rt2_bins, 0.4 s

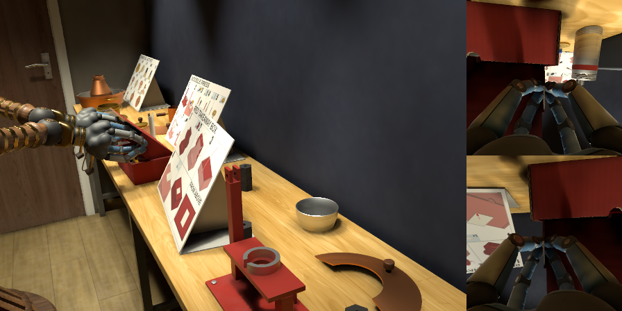R 652 -117 130, 95 -1 -32, 24 67 70, 6, tips 0 -14 178, 11 0 178, 0 11 179, -13 -1 178. L 646 92 130, 95 6 -32, -28 65 -71, 4, tips 0 12 178, 13 0 178, 1 -12 179, -12 0 178. Base. Camera 347 -1494 566, 39 86 -34, 90 -44 -6

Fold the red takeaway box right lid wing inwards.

0 127 129 127 126 124 130 255 128 128 128 127 128 127 128 128 128 128 129 127 127 128 127 130 125 127 255 128 128 128 128 128 128 128 128 128 128 128 128 128 128 128
